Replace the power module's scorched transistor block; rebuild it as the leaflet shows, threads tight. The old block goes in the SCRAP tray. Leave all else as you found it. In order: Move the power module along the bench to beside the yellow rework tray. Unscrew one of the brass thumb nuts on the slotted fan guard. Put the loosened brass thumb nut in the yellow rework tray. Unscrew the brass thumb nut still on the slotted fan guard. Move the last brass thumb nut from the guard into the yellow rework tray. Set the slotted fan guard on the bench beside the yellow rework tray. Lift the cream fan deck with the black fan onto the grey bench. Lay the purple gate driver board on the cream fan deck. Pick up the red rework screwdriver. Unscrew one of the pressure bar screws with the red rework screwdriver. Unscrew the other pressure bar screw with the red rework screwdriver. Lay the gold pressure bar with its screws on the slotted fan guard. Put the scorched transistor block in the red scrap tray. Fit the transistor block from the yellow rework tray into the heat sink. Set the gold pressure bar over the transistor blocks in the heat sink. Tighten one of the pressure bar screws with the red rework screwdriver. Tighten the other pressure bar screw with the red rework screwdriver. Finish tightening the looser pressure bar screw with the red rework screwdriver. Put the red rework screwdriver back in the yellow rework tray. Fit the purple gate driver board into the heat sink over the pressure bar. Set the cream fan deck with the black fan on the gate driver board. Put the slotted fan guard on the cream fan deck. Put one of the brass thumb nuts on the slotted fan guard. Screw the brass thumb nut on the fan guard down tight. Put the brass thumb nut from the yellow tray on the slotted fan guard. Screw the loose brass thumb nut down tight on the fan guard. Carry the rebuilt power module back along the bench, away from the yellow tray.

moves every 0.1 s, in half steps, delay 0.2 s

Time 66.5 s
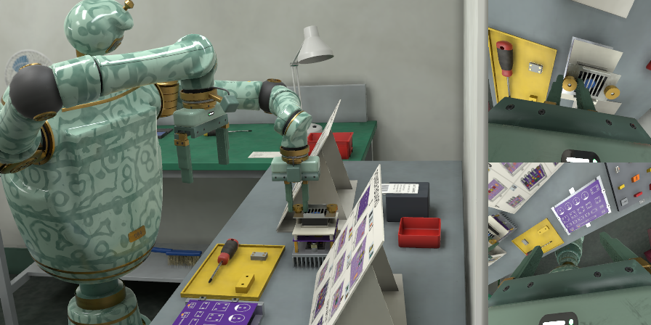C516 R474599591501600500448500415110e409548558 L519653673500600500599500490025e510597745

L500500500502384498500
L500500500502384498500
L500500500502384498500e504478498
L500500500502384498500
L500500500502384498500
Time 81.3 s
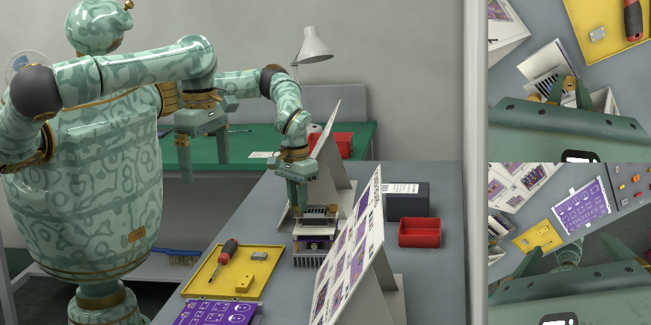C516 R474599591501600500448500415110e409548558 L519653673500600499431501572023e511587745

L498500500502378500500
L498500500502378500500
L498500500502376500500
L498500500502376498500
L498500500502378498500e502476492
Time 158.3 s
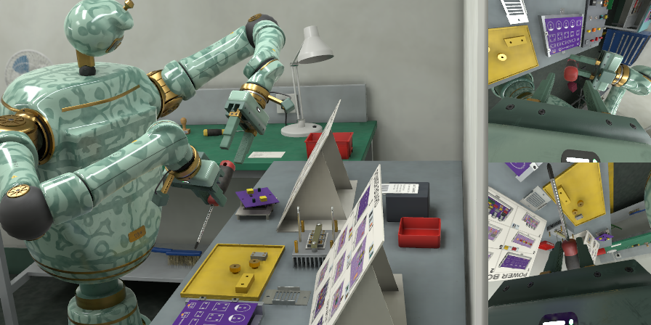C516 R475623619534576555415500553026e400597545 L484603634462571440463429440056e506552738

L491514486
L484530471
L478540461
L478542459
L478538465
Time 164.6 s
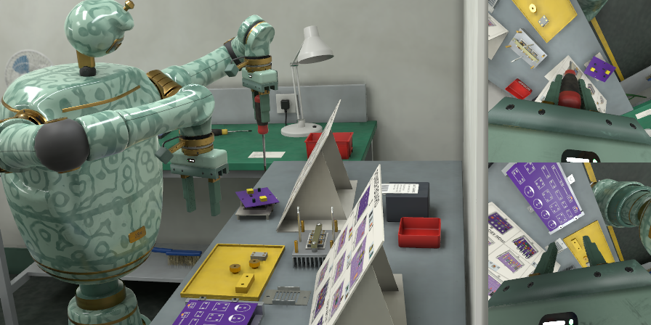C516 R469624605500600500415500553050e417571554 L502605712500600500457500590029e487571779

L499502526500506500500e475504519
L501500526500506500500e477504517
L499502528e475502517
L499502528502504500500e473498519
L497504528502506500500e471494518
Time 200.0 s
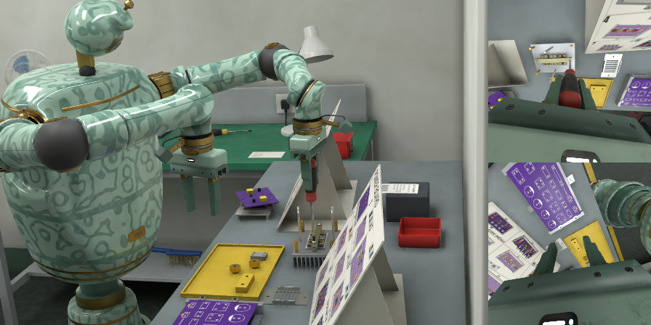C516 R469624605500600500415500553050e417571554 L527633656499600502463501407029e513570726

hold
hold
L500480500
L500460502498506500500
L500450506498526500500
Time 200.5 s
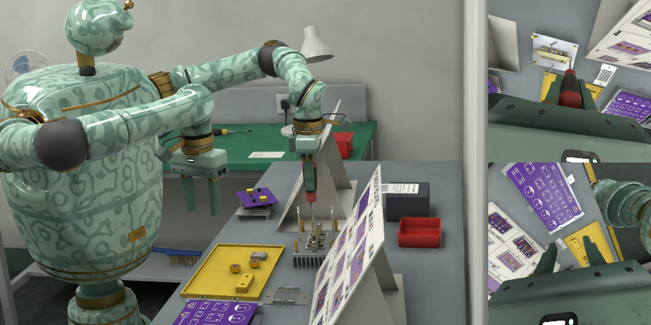C516 R469624605500600500415500553050e417571554 L527633656499600501482501402029e513569726

L501458514498552500500
L503476522500580500500
L505490528500600502500
L506498530498608502500
L504498530498610502500
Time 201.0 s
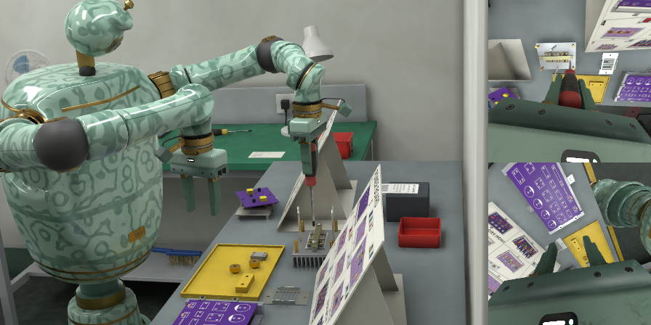C516 R469624605500600500415500553050e417571554 L527623659500600500450500414029e512567730

L504498530498610500500
L506498530498612500500
L506498530498612500500
L506498530498610500500
L504498530498610500500
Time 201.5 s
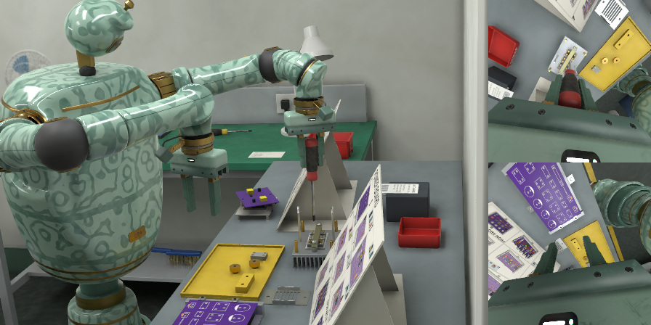C516 R469624605500600500415500553050e417571554 L529623667500600500400499495029e512575737

L504498530500610500500
L504498530500610500500
L506498530498610500500e495534518
L506498530498612500500
L506498530498610500500
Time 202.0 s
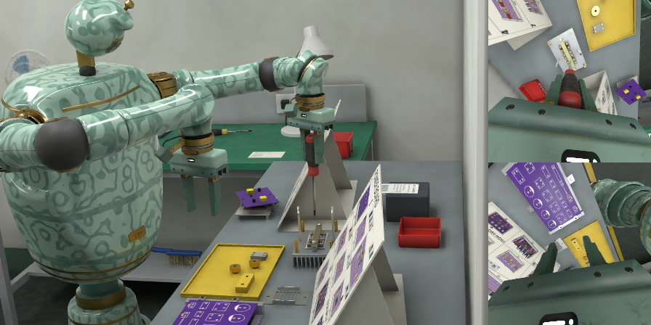C516 R469624605500600500415500553050e417571554 L530623674500600499442500582029e511582743

L506498530498610498500
L503498528498608498500
L503500526500598498500
L503506522500580500500
L501518512500548500500
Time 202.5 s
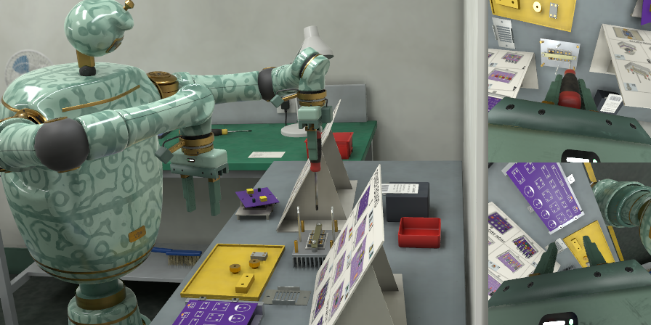C516 R469624605500600500415500553050e417571554 L532623682500600498538502593029e509590749

L500526506500518500500
L498518502
hold
hold
L500498500500500500500
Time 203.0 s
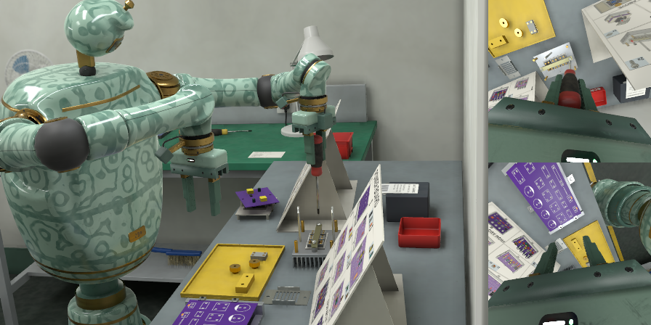C516 R469624605500600500415500553050e417571554 L532627685500600498570501572029e508595751

hold
hold
hold
L498504500500536500500
L498512498500576500500
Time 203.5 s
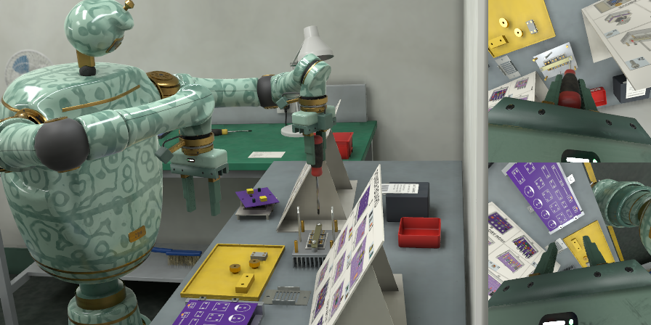C516 R469624605500600500415500553050e417571554 L533627685500600498570501572029e508595750

L498516498498600500500e498520496
L498516498498610502500e498516498
L498514500498608500500e498520496
L498516500500596500500e498528492
L500516502500560500500
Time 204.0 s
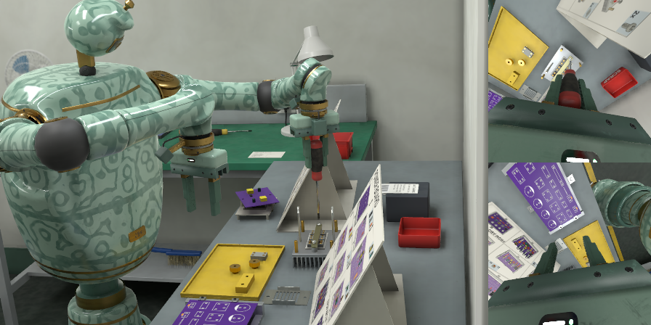C516 R469624605500600500415500553050e417571554 L532630685499600498599501515029e508599750

L500518500
L500512500500490500500
L500506500500472498500
L500504500500476500500
L500504500500488500500
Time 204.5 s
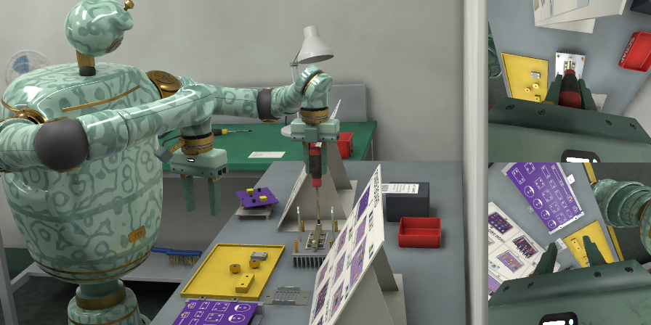C516 R469624605500600500415500553050e417571554 L532634685498600499596501472029e507603748

hold
hold
L500504500500460500500
L500504500502420500500
L500504500502394498500
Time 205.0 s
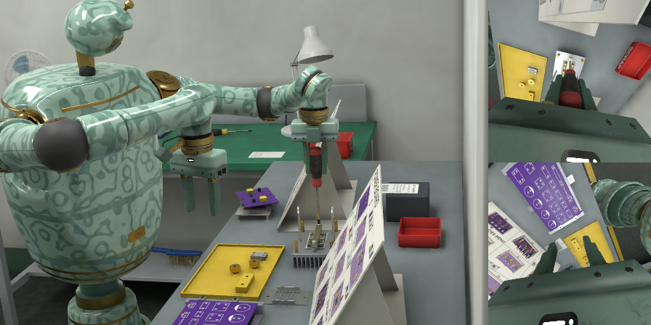C516 R469624605500600500415500553050e417571554 L532634685499600498598501482029e507603749

L498504502502384498500
L500504502502378500500
L500504502502376500500
L500504500502374500500
L498504500502374500500
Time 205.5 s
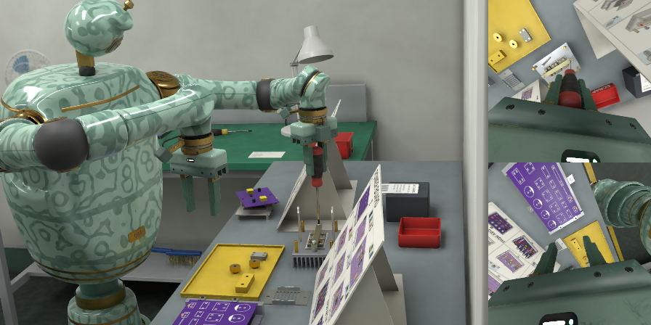C516 R469624605500600500415500553050e417571554 L533634685501600498576501565029e507597751

L498504500500374500500
L498504502500376500500
L498504500500376500500
L498504500500376500500
L498504500500374500500
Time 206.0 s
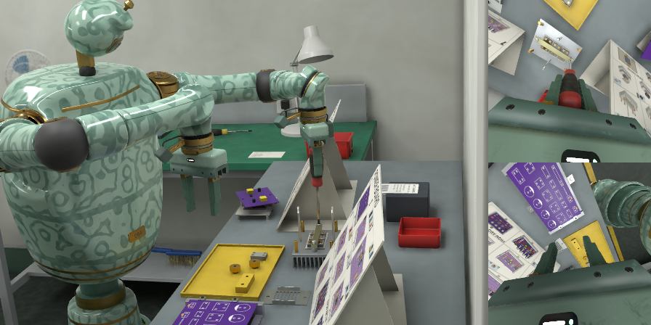C516 R469624605500600500415500553050e417571554 L533634685502600500475501597029e508590752

L498504500500374500500
L498504500500374500500
L498504500500376500500
L498504498500374498500
L498504498500376498500
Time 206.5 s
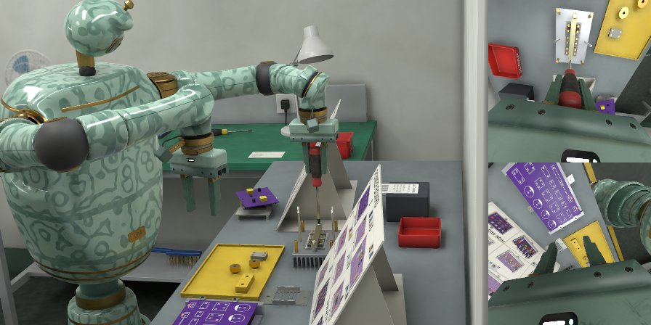C516 R469624605500600500415500553050e417571554 L532634685501600502402501521029e508585752

L500504500498376498500
L500504500498374498500
L500504500500374498500
L500504498500374498500
L500504500500376498500
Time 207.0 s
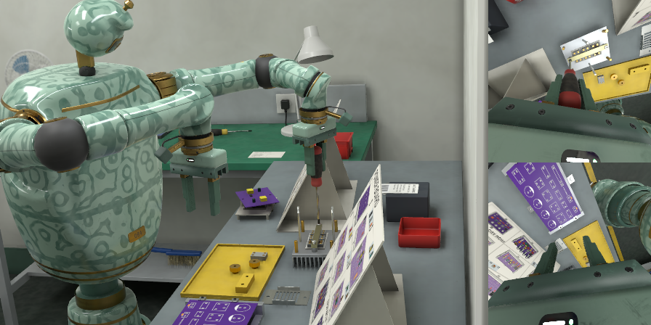C516 R469624605500600500415500553050e417571554 L532633685499600502438501422029e508580752

L500504500500376498500
L500502500500386498500
L500500500500404498500
L500494500500456498500
L500486500498512500500
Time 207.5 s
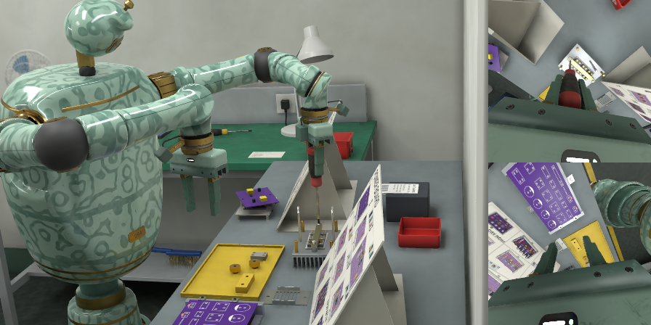C516 R469624605500600500415500553050e417571554 L532633685498600500540501408029e507576752

L500486500498566500500
L498494502498602500500
L498498502500620500500
L500500502500622502500
L500500500500622502500
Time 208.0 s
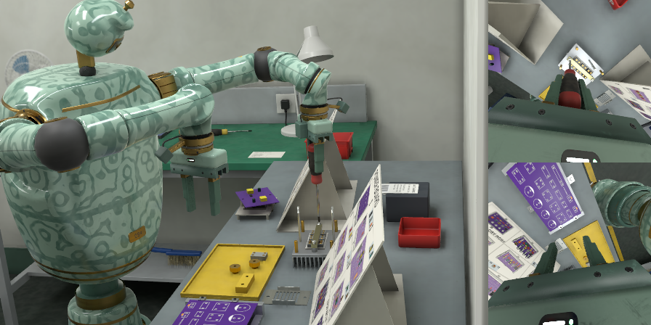C516 R469624605500600500415500553050e417571554 L532632685498600500519500402029e507576753

L500500500500622500500
L500498500498622500500
L498498500498622502500
L498498500500622502500
L500500500500622500500
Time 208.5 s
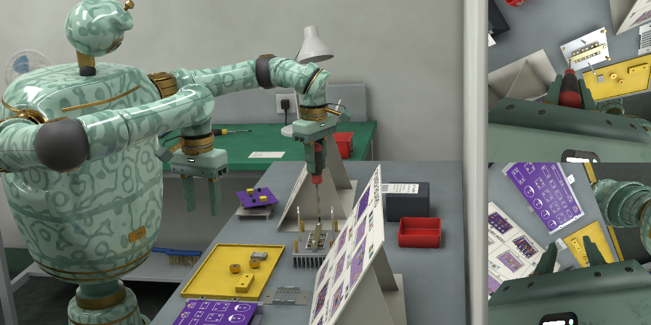C516 R469624605500600500415500553050e417571554 L533632685500600501421501439029e508581752

L500500500498622500500
L500498500498622500500
L500498500500622500500
L500498500500622500500
L498500500500622502500
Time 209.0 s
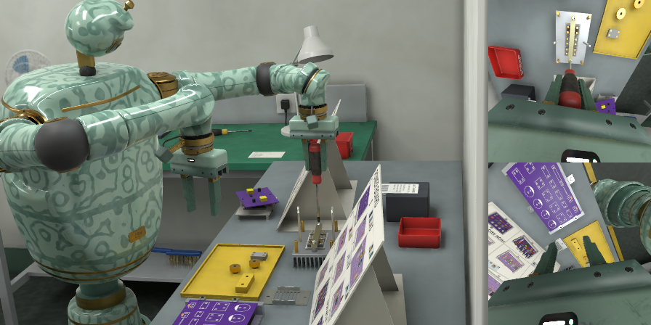C516 R469624605500600500415500553050e417571554 L533632685501600501410501543029e508587752

L498500500498622502500
L498498500498622500500
L500498500498622500500
L500498500500622500500
L498500500500620500500
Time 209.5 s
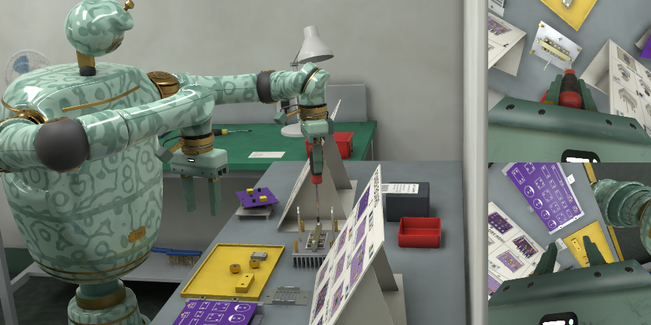C516 R469624605500600500415500553050e417571554 L533632685501600499498501600029e508592752

L498500498500608500500
L498498500500588502500
L500498500500552502500
hold
hold
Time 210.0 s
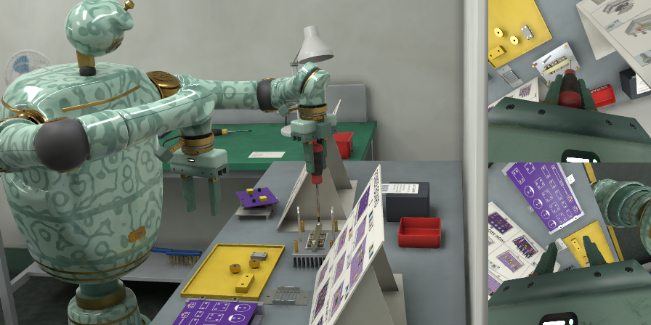C516 R469624605500600500415500553050e417571554 L532632684500600498583501556029e507597750

L498498500500500500500
hold
L498504500
L498508500498500498500
L498510500498496498500
L498508502500492500500
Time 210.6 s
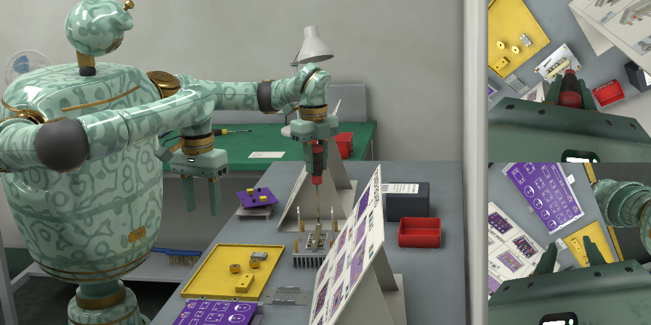C516 R469624605500600500415500553050e417571554 L532632684500600498587501549029e507598750

L500506500500482500500e498508500
L500504500500474500500
L500504500500480500500
hold
hold
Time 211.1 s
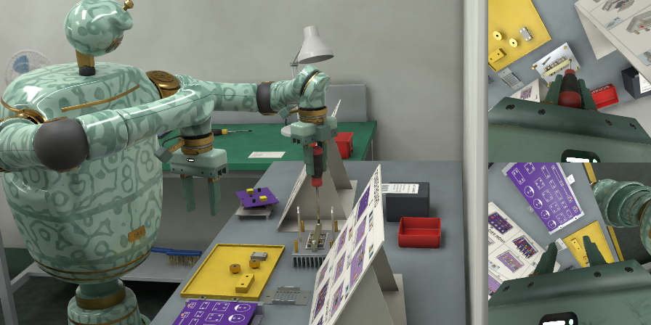C516 R469624605500600500415500553050e417571554 L532633684501600498580501560029e507599751

L498504500500464500500
L498504500500424500500
L500504500500398500500
L500504500500388500500
L498504500500384500500
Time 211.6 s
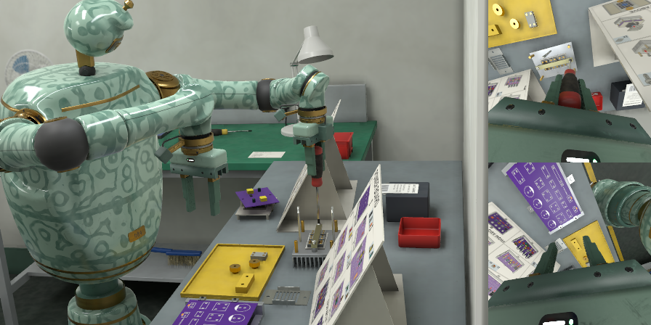C516 R469624605500600500415500553050e417571554 L532633685502600498553500585029e507597751

L498504500500380500500
L498504500500380500500
L498504500498380500500
L498504500498382500500
L498504500498380500500
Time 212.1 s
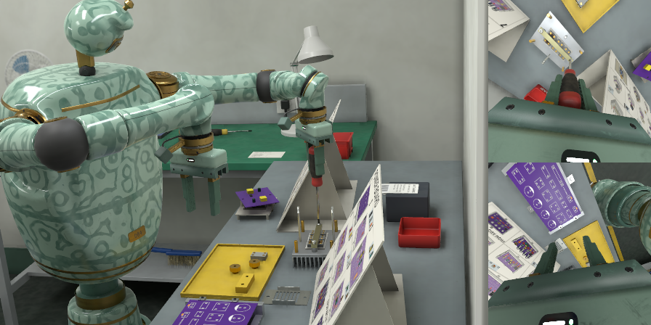C516 R469624605500600500415500553050e417571554 L532633685502600501453500588029e508591752

L498504498498380500500
L498504498498382500500
L498504498498380500500
L498504498498380500500
L498504498498382500500
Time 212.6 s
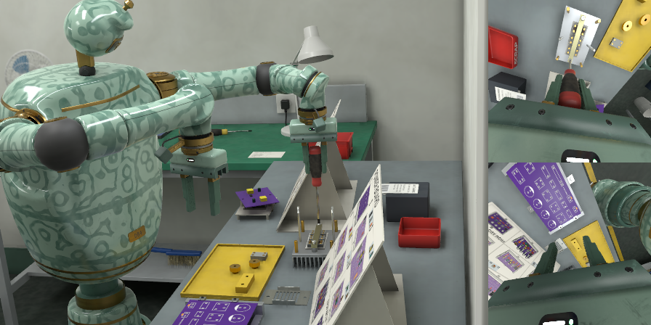C516 R469624605500600500415500553050e417571554 L532633685501600502400501502029e508586752

L498504498498382500500
L498504498498380500500
L498504498498380498500
L500504498500380498500
L500504500500382500500
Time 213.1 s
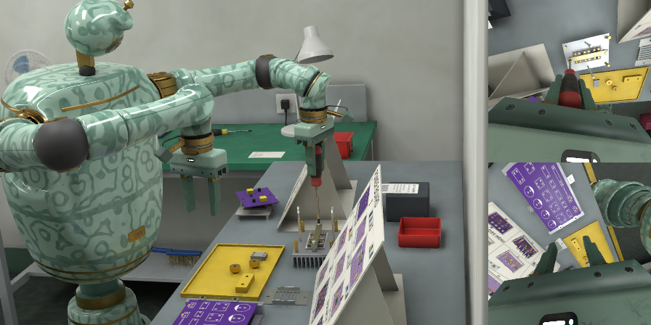C516 R469624605500600500415500553050e417571554 L532633685499600502450501413029e508581752

L500504500498382500500
L498502500498386498500
L498496500500412498500
L500488500500450500500
L500486500500512502500
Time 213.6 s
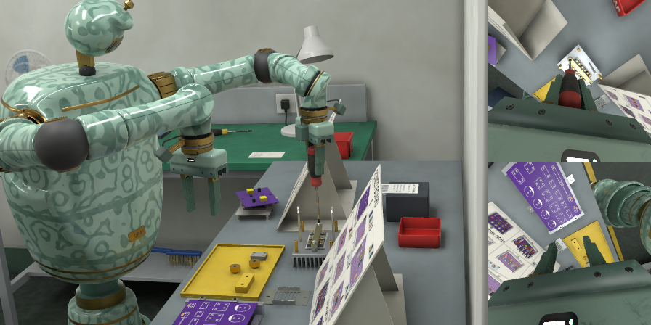C516 R469624605500600500415500553050e417571554 L532633685499600500549501413029e507577753

L498490500500564502500
L498496500498596500500
L500498500498610500500
L500500502500616500500
L500500500500618500500
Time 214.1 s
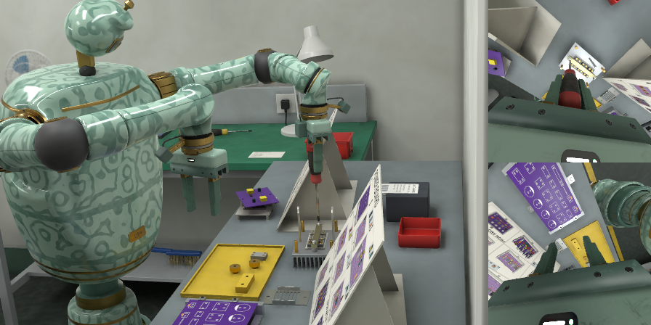C516 R469624605500600500415500553050e417571554 L532631684498600500513500401029e507577752

L500500500500616502500
L500498500500616502500
L500498500498618500500
L500498502498618500500
L498500502500618500500
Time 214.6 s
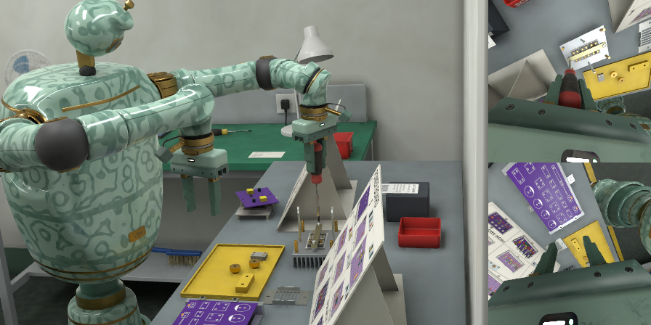C516 R469624605500600500415500553050e417571554 L532631684499600502420500440029e508582752

L498500500500618502500
L500500498500618502500
L500498500500618500500
L500498500498616500500
L498498500498618500500
